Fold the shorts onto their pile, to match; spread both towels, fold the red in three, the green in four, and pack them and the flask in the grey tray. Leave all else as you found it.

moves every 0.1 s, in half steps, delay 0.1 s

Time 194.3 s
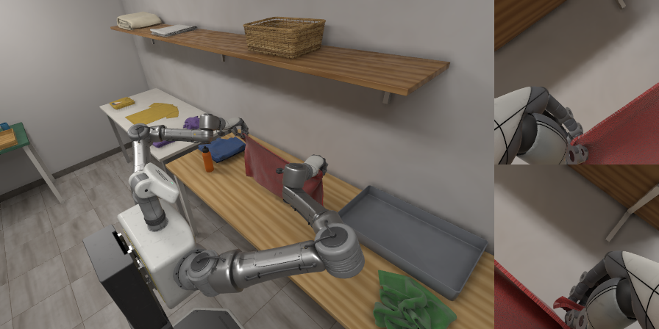C536 R556681478533587537557450565003t518546633i525564636m507565637r489558632e542645354 L478681570536591522424542451000t518455633i524439634m505446636r489447631e351655543

Rt503527487 Lt503473487
Rt503527487 Lt503473487
Rt503527487 Lt503473487
Rt503527487 Lt503473487
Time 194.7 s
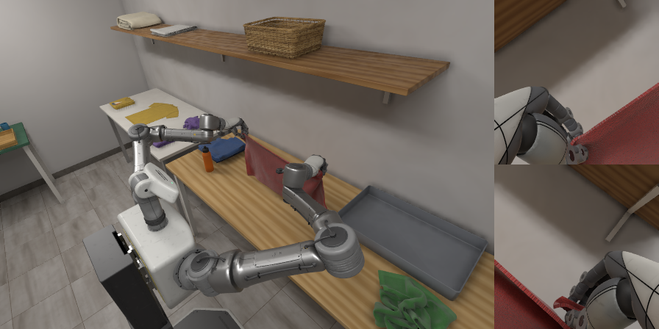C536 R556681479533587537557450565003t518545633i525564636m507565637r489558632e542645355 L478681570536591523424542451000t518455633i524439634m505446636r489447631e351655543

Rt503527487 Lt503473487
Rt503527487 Lt503473487
Rt503527487 Lt503473486
Rt503527487 Lt503473486r500501500
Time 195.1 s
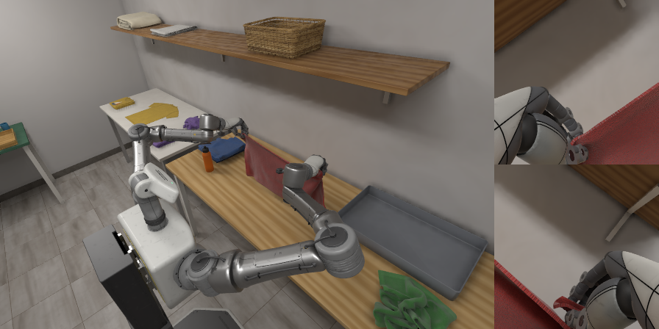C536 R556681479533587537557450565003t518546633i525564636m507565637r489558632e542645355 L478681570536591523424542451000t518454633i524439634m505446636r489447631e351655543

Rt503527487 Lt503473486
Rt503527487 Lt503473487
Rt503527487 Lt503473487
Rt503527487 Lt503473487
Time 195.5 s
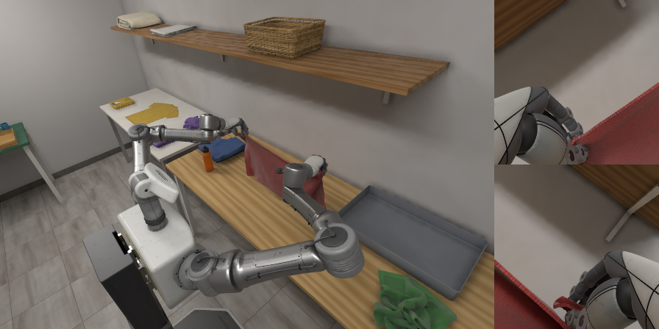C536 R556681479533587537557450565003t518546633i525564636m507565637r489558632e542645355 L478681570536591523424542451000t518454633i524439634m505446636r489448631e351655543

Rt503527487 Lt503473487
Rt503527487 Lt503473486
Rt503527487 Lt503473486
Rt503527487 Lt503473486
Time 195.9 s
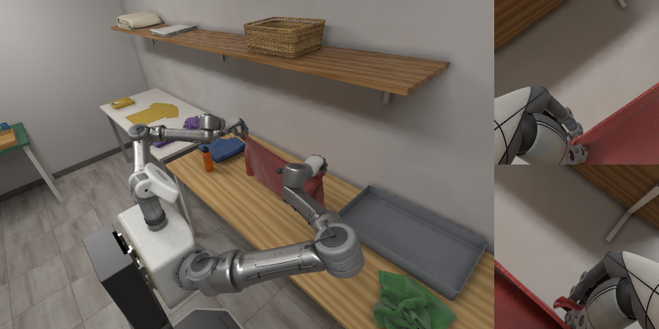C536 R556681479533587537557450565003t518546633i525564636m507565637r489558632e542645355 L478681570536591523424542451000t518454633i524439634m505446636r489448631e351655543

Rt503527487 Lt503473487
Rt503527487 Lt503473487
Rt503527487 Lt503473487
Rt503527487 Lt503473486
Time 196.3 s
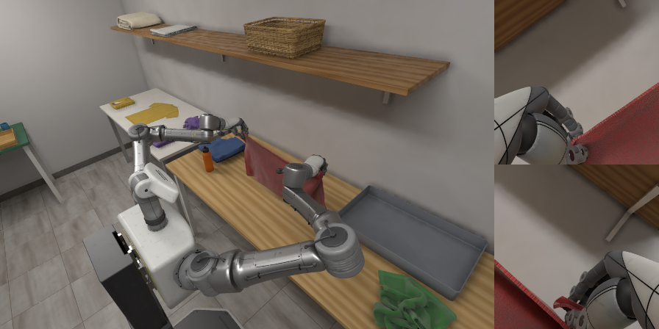C536 R556681479533587537557450565003t518546633i525564636m507565637r489558632e542645355 L478681570536591523424542451000t518454633i524439634m505446636r489448631e351655543

Rt503527487 Lt503473486
Rt503527487 Lt503473486
Rt503527487 Lt503473487
Rt503527487 Lt503473487
Rt503527487 Lt503473487
Rt503527487 Lt503473486
Rt503527487 Lt503473486
Rt503527487 Lt503473486
Rt503527487 Lt503473487 B500501500
Rt503527487 Lt503473487 B500508500
Rt503527487 Lt503473487 B500520501
Rt503527487 Lt503473486 B501535502
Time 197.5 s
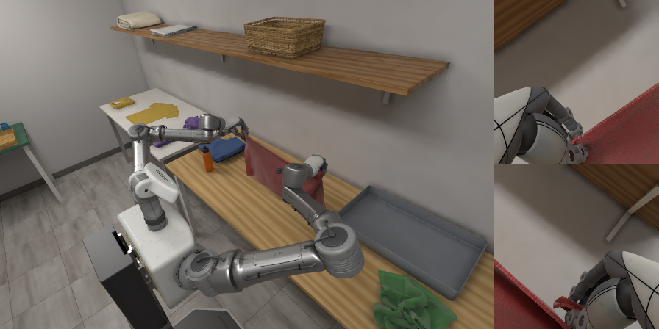C536 R556681479533587537557450565003t518546633i525564636m507565637r489558632e541645355 L478681570536591523424542451000t518454633i524439634m505446636r489448631e350655544

Rt503527487 Lt503473486 B501547503
Rt503527487 Lt503473486 B501557503
Rt503527487 Lt503473487 B501562503
Rt503527487 Lt503473487 B501565503
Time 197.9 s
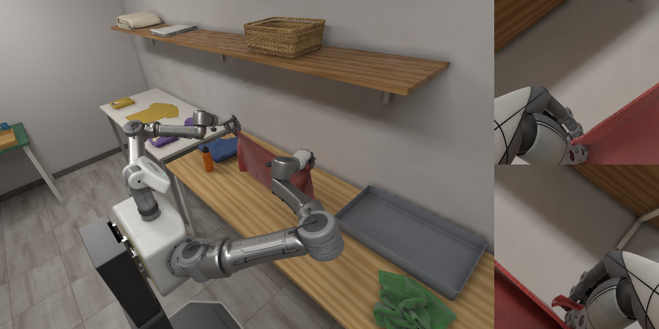C536 R544681494533587538557450566003t518546633i525564636m507565637r489558632e531645370 L465681585536591523424542450000t518454633i524439634m505446636r489448631e338655557

Rt503527487 Lt503473487 B501563503
Rt503527487 Lt503473486 B501558503
Rt503527487 Lt503473486 B501550503
Rt503527487 Lt503473486 B501539502
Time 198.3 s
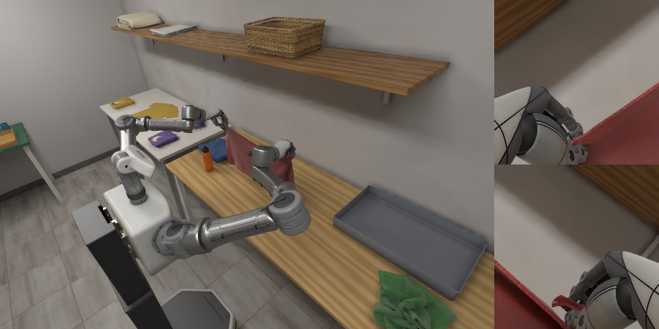C536 R527681516533587538556450566003t518546633i525564636m507565637r489558632e515645391 L447681606536591523425543450000t518454633i524439634m505446636r489448631e321655577

Rt503527487 Lt503473487 B501526501
Rt503527487 Lt503473487 B500512501
Rt503527487 Lt503473487
Rt503527487 Lt503473486
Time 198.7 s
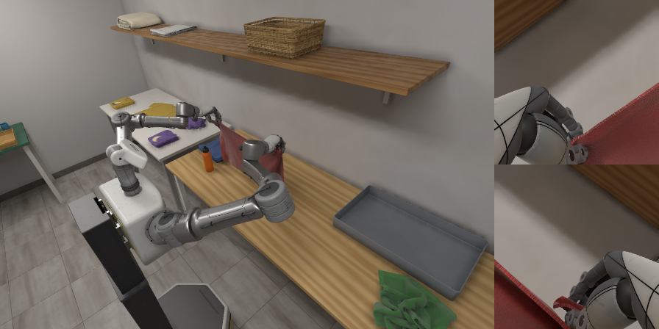C536 R519681526533587538556450566003t518546633i525564636m507565637r489558632e507646400 L438681616536591523425542449000t518454633i524439634m505446636r489448631e313655586

Rt503527487 Lt503473486
Rt503527487 Lt503473486
Rt503527487 Lt503473487
Rt503527487 Lt503473487
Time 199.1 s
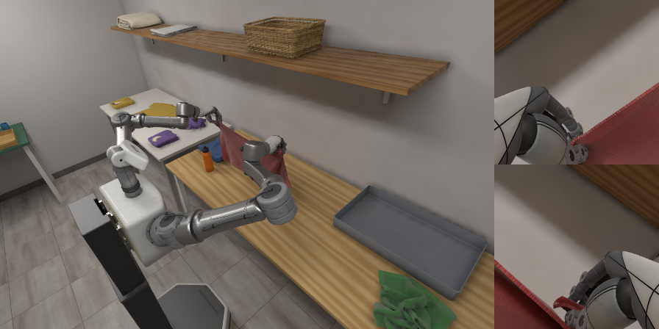C536 R519681525532587538556450566003t518546633i525564636m507565637r489558632e507645401 L439681615535591524425542450000t518454633i524439634m505446636r489448631e312655585

Rt503527487 Lt503473487
Rt503527487 Lt503473486
Rt503527487 Lt503473486
Rt503527487 Lt503473486
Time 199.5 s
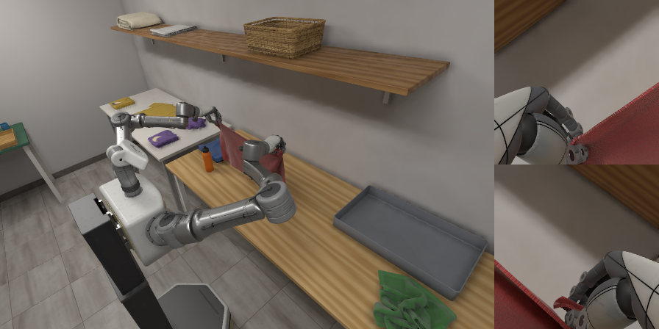C536 R519681525533587538556450566003t518546633i525564636m507565637r489558632e507645401 L439681615535591523425542449000t518454633i524439634m505446636r489448631e312655586

R498498498t503527487 Lt503473487
Rt503527487 L498498498t503473487
Rt503527487 Lt503473487
Rt503527487 Lt503473486
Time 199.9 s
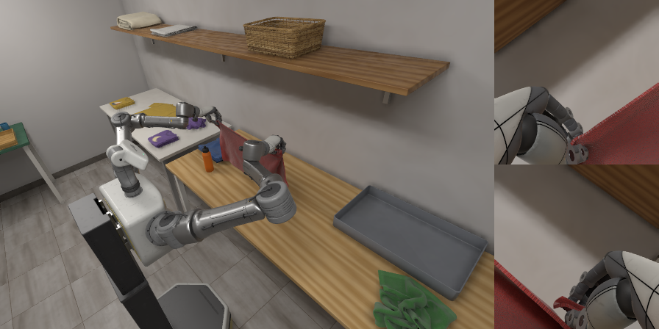C536 R519681525533587538556450566003t518546633i525564636m507565637r489558632e507645401 L439681615535591523425542449000t518454633i524439634m505446636r489448631e312655586

Rt503527487 Lt503473486
Rt503527487 Lt503473486
Rt503527487 Lt503473487
Rt503527487 Lt503473487
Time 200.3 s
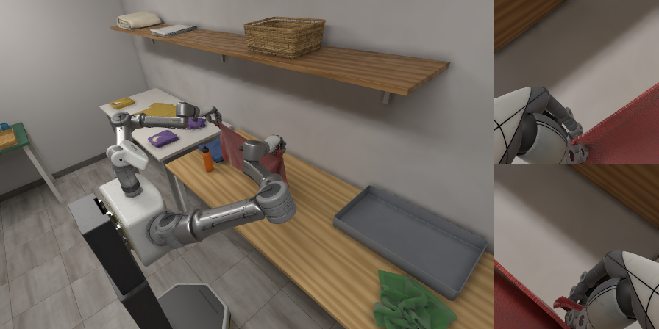C536 R519681525533587538556450566003t518546633i525564636m507565637r489558632e507645401 L439681615535591523425542449000t518454633i524439634m505446636r489448631e312655586

Rt503527487 Lt503473487
R500498498500502500500t503527487 L500498498t503473486
R506500501500508502500t503527487 L506500503t503473486
R511502506499514504500t503527487 L511502508t503473486
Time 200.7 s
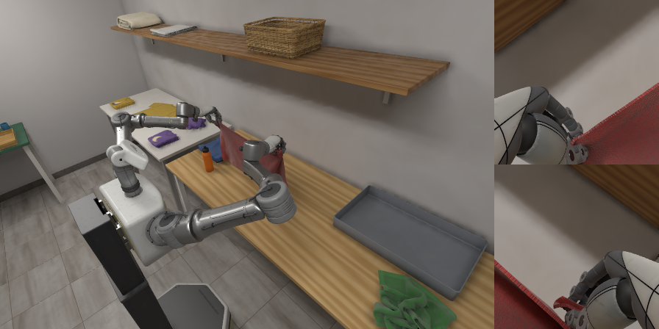C536 R519681525533587538556450566003t518546633i525564636m507565637r489558632e507645401 L439681615535591523425542449000t518454633i524439634m505446636r489448631e313655586

R519506509499520506500t503527487 L518506513t503473486
R520506511497524506500t503527487 L522508514500500498500t503473487
R522506512497526506500t503527487 L522508514t503473487
R522506512499526506500t503527487r500499500 L520506513t503473487
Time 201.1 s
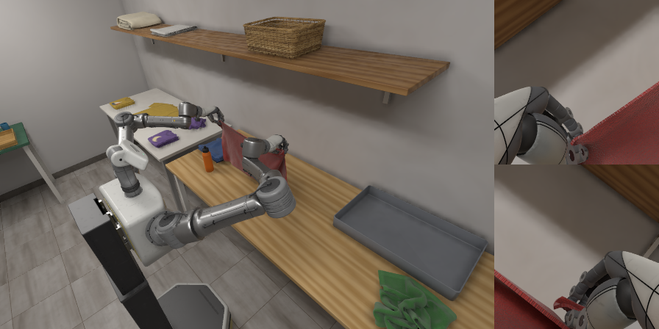C536 R523683527534588533566453558003t518545633i526564636m507565637r489558632e507645407 L443683618536591523425543449000t518454633i524439634m505446636r489448631e316656587

R520506511499526506500t503527487 L522504514502500498500t503473486
R523506510497528506500t503527487e496494552 L522506514t503473486
R522506512497528506500t503527487e493492554 L522506514t503473486
R522506512499526506500t503527487e493498554 L522508514t503473487
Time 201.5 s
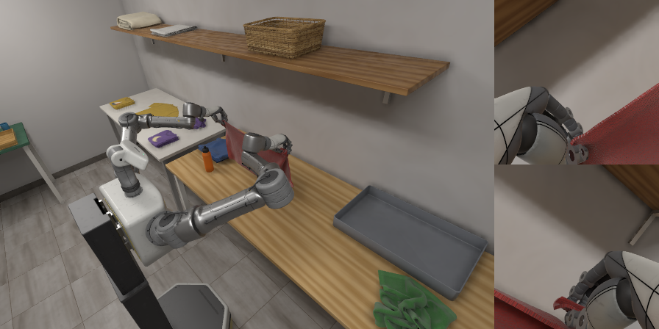C536 R527684530535590525578457545003t518545633i526564636m507565637r489557632e507644417 L447684621536590524425543450000t518454633i524439634m505446636r489448631e321658589

R522506512499526506500t503527487e494502552 L522508514502498498500t503473487
R525506510499528506500t503527487e491502553 L524508512t503473487
R524506512497528506500t503527487i496480492 L524506514t503473486
R522506512497526506500t503527487 L522506514500500498500t503473486
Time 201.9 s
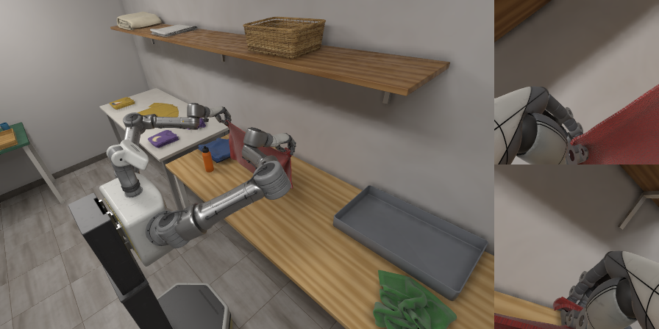C536 R532686532534592517587462530003t518545633i526564636m507565637r489557632e505643426 L452686625536590525426544449000t518454633i524439634m505446636r489448631e326660590

R522508512499526506500t503527487 L522506514t503473486
R523508510499526506500t503528487 L522506512t503473487
R523508510499528506500t503528487 L524506512502500498500t503473487
R525506510499528506500t503528487 L522506512t503473487
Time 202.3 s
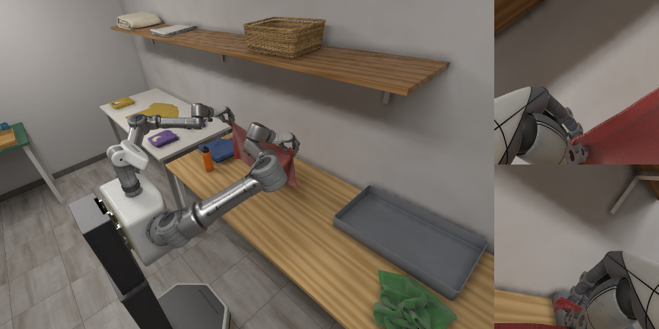C536 R537688535532594510593467513003t518545633i526563636m507565637r489557632e503644436 L457688628537590525426545449000t518454633i524439634m505446636r489448631e331662591

R524506512499526506500t503528486m499487494r500499499 L522506514t503473486
R524506512497526506500t503528486i496479492 L522506514t503473486e532506503
R522506512497526506500t503528486 L524508514502500498500t503473486e532506503
R525506510499526506500t503528486 L522506514t503473487
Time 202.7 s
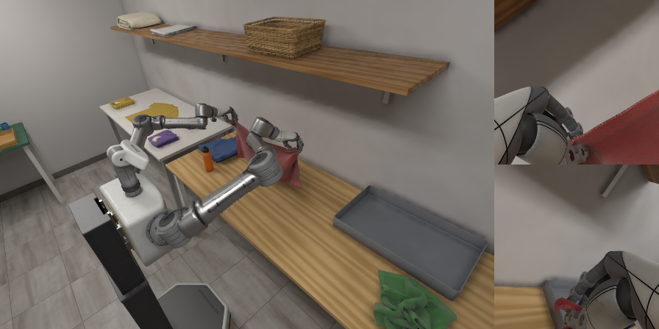C536 R542690538529596502596471496003t518545633i526563636m507565637r489557631e500646447 L462690632537589525426545450000t518454633i524439634m505446636r489448631e336664592

R525506510499526506500t503529486m499487494r500498500 L522506512t503473487
R525508510499526506500t503529486 L522506512t503473487
R523506510499528506500t503529486 L524506512500498498500t503473486
R521506509499524506500t503530485m499487494 L520506511t503473486
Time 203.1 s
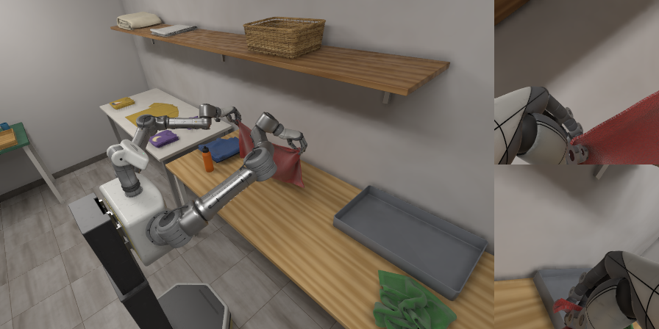C536 R547692541524597496595476478003t518544633i526563636m507564636r489556632e496650458 L467692635538589526427546450000t518454633i524439634m505446636r489448631e341665593

R517504507499520504500t503530485 L517504509t503473486
R510502502500512502500t503530485 L510500504502500498500t503473487
R503500496500506500500t503530485 L504498499t503473487
Rt503530485 Lt503473487
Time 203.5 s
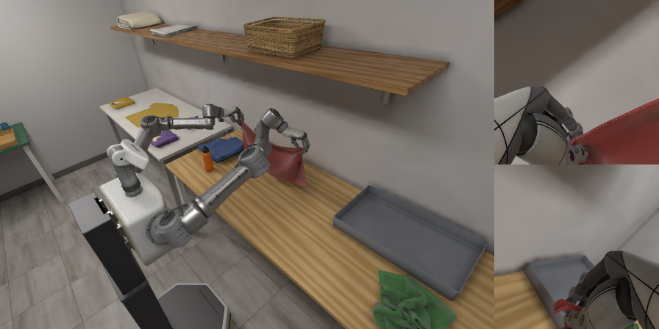C536 R551693543519598493591480465003t518544634i526563636m506564636r489556632e490654469 L471694638539588526427547450000t518454633i524439634m505446636r489448631e345667593

Rt503530485 Lt503473487
Rt503530485 Lt503473486
Rt503530485 Lt503473486
Rt503530485 Lt503473486
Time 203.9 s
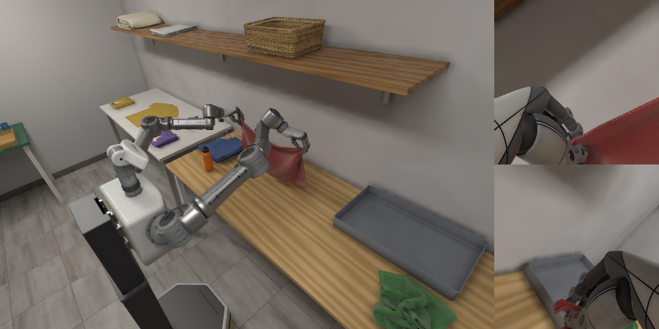C536 R551693543519598492591479464003t518544634i526563636m506564636r489556632e490654469 L471694638539588527428547450000t518454633i524439634m505446636r489448631e345667593

Rt503530485 Lt503473487
Rt503530485 Lt503473487
Rt503530485 Lt503473487
Rt503530485 Lt503473487
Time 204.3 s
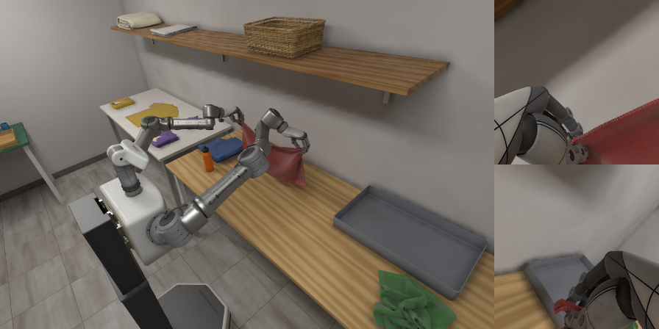C536 R551694543519598492591479465003t518544634i526563636m506564636r489556632e490654469 L471694638539588527428547450000t518454633i524439634m505446636r489448631e345667593

Rt503530485 Lt503473486
Rt503530485 Lt503473486
Rt503530485 Lt503473486
Rt503530485 Lt503473487
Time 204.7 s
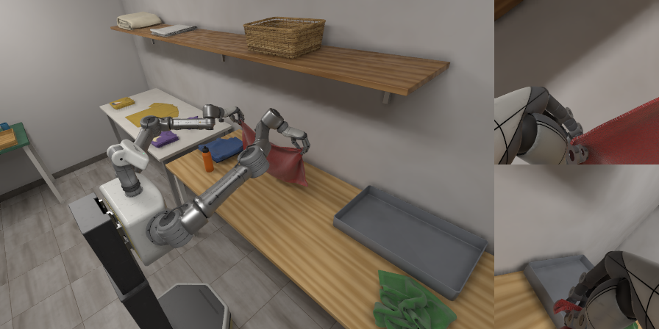C536 R551693543519598492591479465003t518544634i526563636m506564636r489556632e490654469 L471694638539588527428547450000t518454633i524439634m505446636r489448631e345667593

Rt503530485 Lt503473487
Rt503530485 Lt503473487
Rt503530485 Lt503473486
Rt503530485 Lt503473486
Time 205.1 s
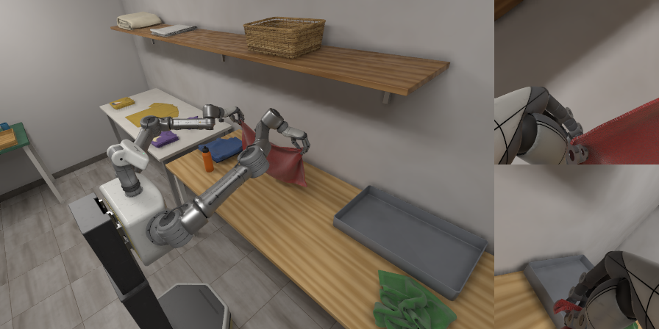C536 R551693543519598492591479465003t518544634i526563636m506564636r489556632e490654469 L471694638539588527428547450000t518454633i524439634m505446636r489448631e345667593

Rt503530485 Lt503473486
Rt503530485 Lt503473487
Rt503530485 Lt503473487
Rt503530485 Lt503473487
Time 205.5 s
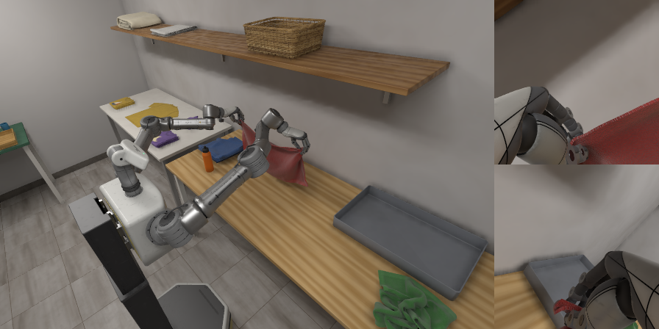C536 R551693543519598492591479465003t518544634i526563636m506564636r489556632e490654469 L471694638539588527428547450000t518454633i524439634m505446636r489448631e345667593

Rt503530485 Lt503473486
Rt503530485 Lt503473486
Rt503530485 Lt503473486
Rt503530485 Lt503473487
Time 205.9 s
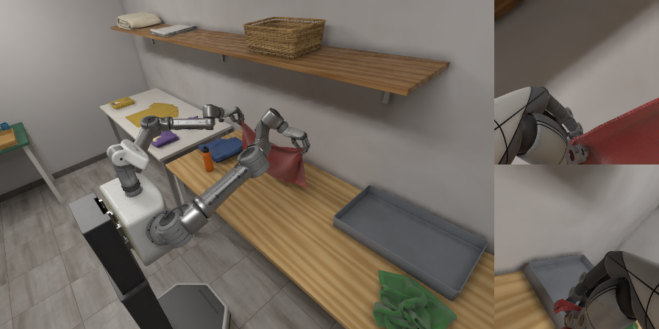C536 R551693543519598492591479465003t518544634i526563636m506564636r489556632e490654469 L471694638539588527428547450000t518454633i524439634m505446636r489448631e345667593

Rt503530485 Lt503473487
R501504494t503530485 L499504496t503473487
R501516492t503530485 L499516496t503473486
R504532488t503530485e504516503 L499530496t503473486
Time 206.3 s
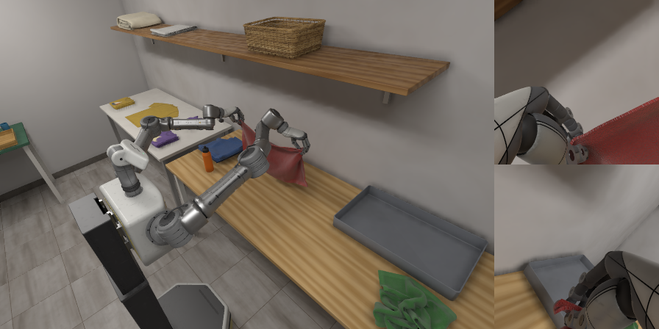C536 R551694543519598492591479464003t518544634i526563636m506564636r489556632e490655469 L471695638539588527428547450000t518454633i524439634m505446636r489448631e345667593

R504546486t503530485e508520499 L499544496t503473486
R504552486t503530485 L497552495t503473487
R500552488t503530485 L497550495t503473487
R496548485t503530485 L493546493t503473487
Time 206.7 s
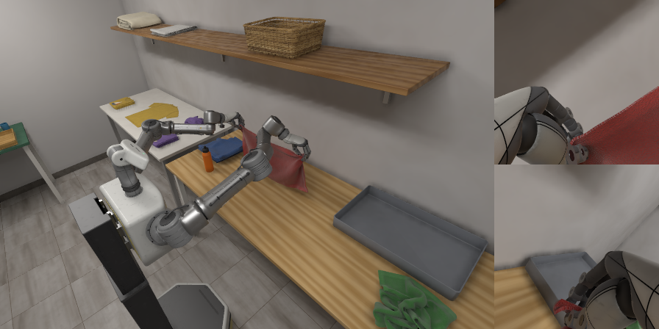C536 R552704541519598492591479465003t518544634i526563636m506564636r489556632e492657467 L470704638539588527428547450000t518454633i524439634m505446636r489448631e345673593

R490540484t503530485 L488542488t503473486
R481538479t503530485 L479538480t503473486
R472534473t503530485 L470532473t503473486
R467532466t503530485e516502476 L463532468t503473487e469516501
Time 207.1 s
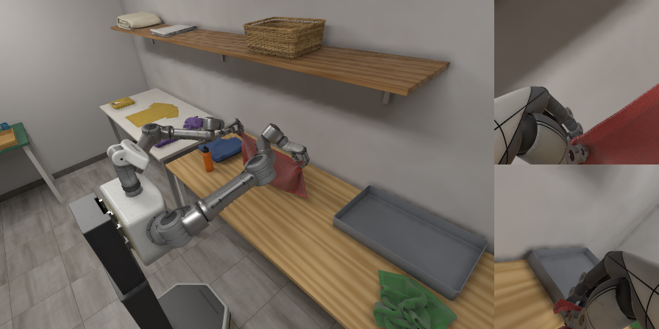C536 R550713538520598492591479465003t518544634i526563636m506564636r489556632e496661463 L468713635539588527428547450000t518454633i524439634m505446636r489448631e342679594

R463532466t503530485 L461532463t503473487
R463532466t503530485 L461532465t503473487
R467534468t503530485 L465534468t503473486
R470536471t503530485 L468534471t503473486
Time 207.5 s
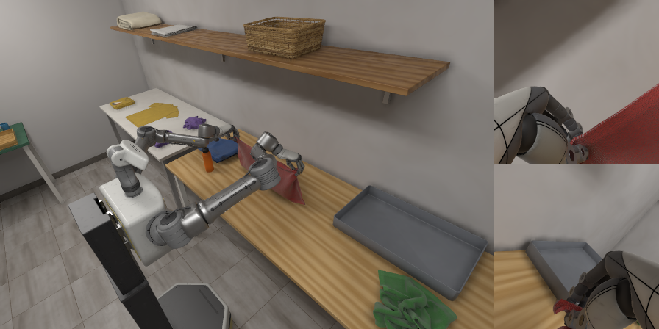C536 R542720532520598493591479465003t518544634i526563636m506563636r489556632e500661457 L460720629539588527428548450000t518454633i524439634m505446636r489448631e334683594

R470534471t503530485 L470536471t503473486
R470534471t503530485 L468534471t503473487
R470534471t503530485 L466534470t503473487
R468536471t503530485 L466534470t503473487
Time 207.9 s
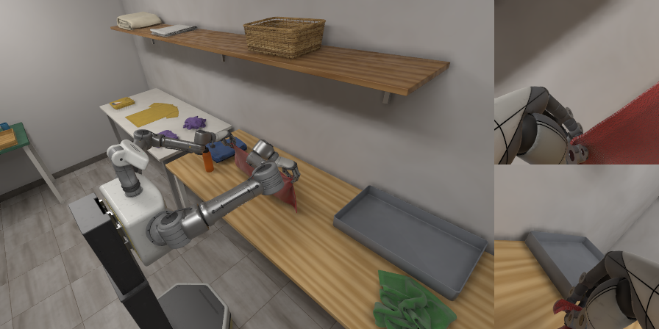C536 R536727527520598493591479465003t518544634i526563636m506563636r489556632e503663452 L453728623539588527428548450000t518454633i524439634m505446636r489448631e327687593

R468536471t503530485e508516491 L468536471t503473486
R470534471t503530485e505512493 L468536471t503473486
R472534471t503530485e505514493 L468536471t503473486e481514495
R470536471t503530485e505516495 L468536471t503473487
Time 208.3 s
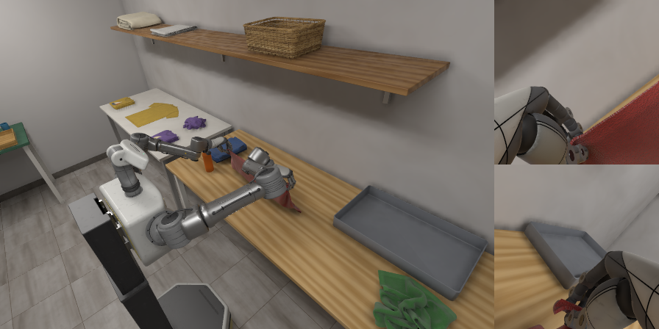C536 R530735522520598493591479465003t518544634i526563636m506563636r489556632e505666449 L447735618539588527428547450000t518454633i524439634m505446636r489448631e321691592

R470536471t503530485e505518497 L470534471t503473487
R470536471t503530485 L468536471t503473487
R472536473t503530485 L468536471t503473487
R472536473t503530485 L468536473t503473486
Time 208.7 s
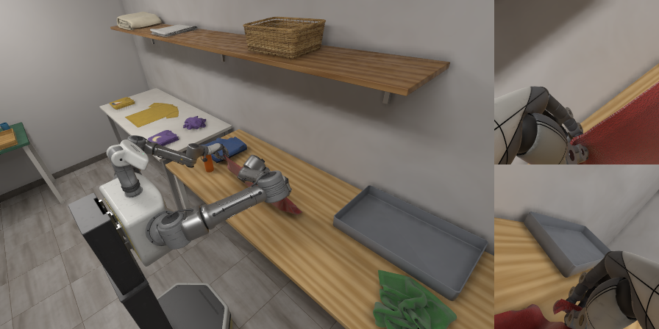C536 R524743516520598493591479465003t518544634i526563636m506563636r489556632e506669446 L440743612539588527428547450000t518454633i524439634m505446636r489448631e316694590

R470536471t503530485 L470536473t503473486
R470536471t503530485 L470538473t503473486
R472536473t503530485 L470538471t503473487
R472538473t503530485 L468536471t503473487
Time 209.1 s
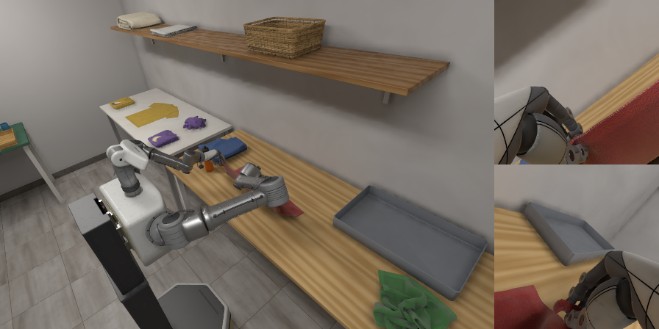C536 R518751511520598493591479464003t518544634i526563636m506563636r489556632e508673445 L434751607539588527428547450000t518454633i524439634m505446636r489448631e310699588

R470536473t503530485 L468536471t503473487
R470536471t503530485e500522502 L468536471t503473486
R470536471t503530485e500518502 L468536471t503473486
R470536473t503530485 L468536471t503473486e481512491
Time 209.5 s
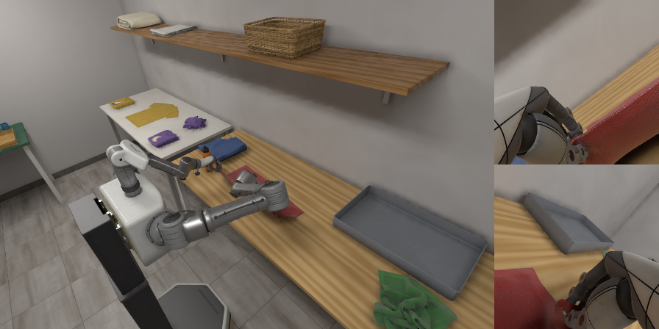C536 R512758506520598492591479464003t518544634i526563636m506563636r489556632e508678444 L428759601539588527428547450000t518454633i524439634m505446636r489448631e305703585

R470536473t503530485 L468538471t503473487
R470536473t503530485 L468536471t503473487
R470536471t503530485 L468536471t503473487
R468532471t503530485 L466532470t503473486
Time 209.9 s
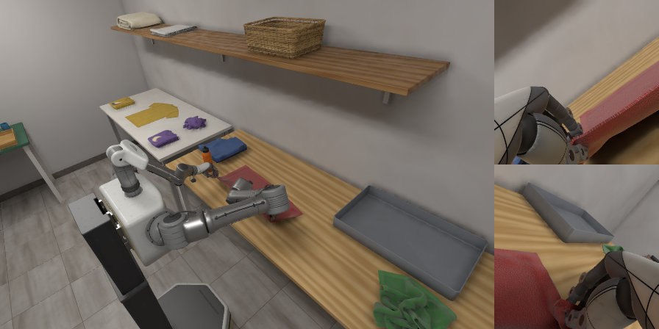C536 R506766501519598492591479465003t518544634i526563636m506563636r489556632e509683443 L421767595539588527428547450000t518454633i524439634m505446636r489448631e301707583

R467530468t503530485 L465530468t503473486
R465526466t503530485 L463524468t503473486
R463522466t503530485 L463520466t503473487
R465516468t503530485e498516502 L467516468t503473487e481500491
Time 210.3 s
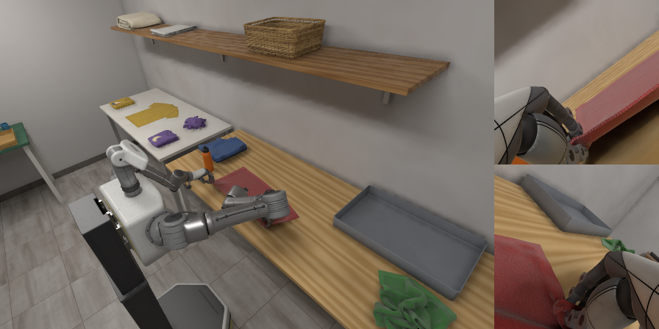C536 R499772495520598493591479465003t518544634i526563636m506563636r489556632e509688442 L414773589539588527428547450000t518454633i524439634m505446636r489448631e296710579

R472510473t503530485 L472512473t503473487
R482506483t503530485 L481504483t503473486
Rt503530485 Lt503473486
R497500495t503530485 Lt503473486
